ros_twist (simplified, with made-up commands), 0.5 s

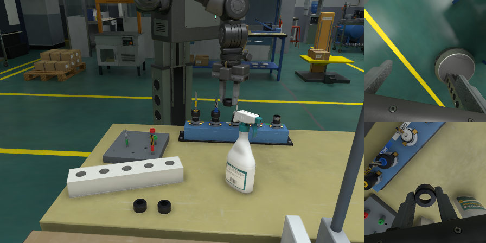R 562 -257 193, 1 0 -100, 96 29 1, 34. L 375 510 441, 0 0 -100, 0 -100 0, 110. Base. Camera 1182 -933 503, -73 56 -39, 61 79 0

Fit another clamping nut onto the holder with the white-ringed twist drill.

right_twist: {linear: {x: -0.070, y: 0.150, z: 0.048}, angular: {x: -0.01, y: 0.00, z: 1.14}}
right_gripper: {position: 0.025}
left_twist: {linear: {x: 0.000, y: 0.000, z: 0.000}, angular: {x: 0.00, y: 0.00, z: 0.00}}
left_gripper: {position: 0.110}
cmd_vel: {linear: {x: 0.000, y: 0.000}, angular: {z: 0.000}}
